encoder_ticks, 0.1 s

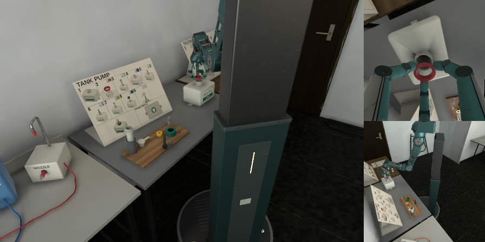R joints -4 15 90 -9 -66 -167, 531 14 155, -1 0 -100, -99 15 1, 39, tips 0 -27 152, 24 14 152, -25 14 152. Torso joints 823. Base. Camera -737 350 692, 83 -15 -54, -20 -98 -3
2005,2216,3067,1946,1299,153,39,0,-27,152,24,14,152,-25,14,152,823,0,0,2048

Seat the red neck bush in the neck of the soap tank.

2007,2217,3064,1946,1304,152,24,0,-20,149,13,7,148,-14,8,147,823,0,0,2048
